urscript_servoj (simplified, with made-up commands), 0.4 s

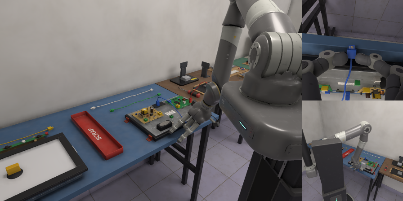R joints 100 61 10 133 -4 -38 -112, 139 -388 815, 25 -32 -92, 78 62 0, 12, tips 0 -21 158, 30 123 158, 0 15 159, -30 124 158. Torso joints 917. Base. Camera 436 501 1447, -9 -88 -46, -100 9 3
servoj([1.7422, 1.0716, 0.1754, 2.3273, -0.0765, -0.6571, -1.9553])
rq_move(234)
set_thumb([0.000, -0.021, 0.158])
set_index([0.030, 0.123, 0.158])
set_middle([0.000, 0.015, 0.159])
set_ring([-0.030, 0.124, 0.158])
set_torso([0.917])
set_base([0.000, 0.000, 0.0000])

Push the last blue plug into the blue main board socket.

rq_move(255)
set_thumb([0.000, -0.018, 0.157])
set_index([0.030, 0.113, 0.166])
set_middle([0.000, 0.010, 0.157])
set_ring([-0.030, 0.114, 0.166])
set_base([0.000, 0.000, -0.0002])
